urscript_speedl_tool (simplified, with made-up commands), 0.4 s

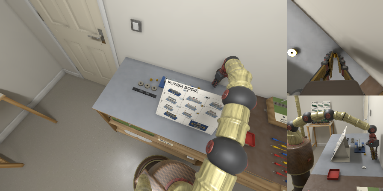R 611 847 589, 16 98 7, 90 -18 40, 14. Base. Camera 885, 0 87 49, 100 0 0

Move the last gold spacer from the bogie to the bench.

speedl(in_tool([-0.053, -0.078, -0.028, 0.24, -0.20, 1.70]), a=5)
rq_move(246)
set_base([0.000, 0.000, 0.000])
